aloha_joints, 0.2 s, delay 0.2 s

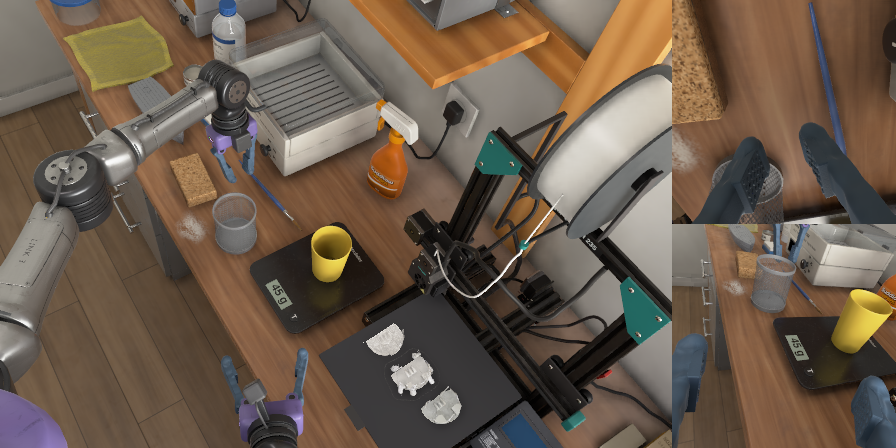R joints 62 12 -84 114 -161 44 -131, 398 182 156, 39 85 -35, 91 -42 0, 100. L joints 80 53 -79 37 93 -90 77, 565 584 77, 1 -17 -98, 100 6 0, 24. Torso joints 144. Camera 226 -117 1090, 36 41 -84, 83 -54 10
[1.403, 0.925, -1.375, 0.650, 1.632, -1.568, 1.340, 0.24, 1.081, 0.217, -1.462, 1.987, -2.818, 0.770, -2.286, 1.00, 0.144]

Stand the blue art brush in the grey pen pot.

[1.470, 0.900, -1.483, 0.698, 1.663, -1.546, 1.432, 0.24, 1.088, 0.215, -1.459, 1.990, -2.809, 0.775, -2.286, 1.00, 0.140]
